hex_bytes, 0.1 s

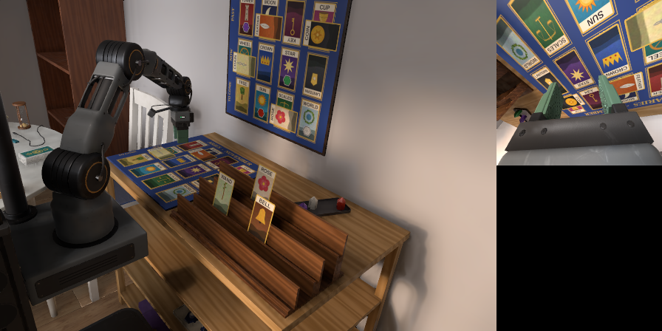R -219 501 1241, 4 99 -12, -35 13 93, 60. Base. Camera 635, 3 44 90, 100 -6 0

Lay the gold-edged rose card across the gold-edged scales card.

76B6C57D87E282D9035C9800800800
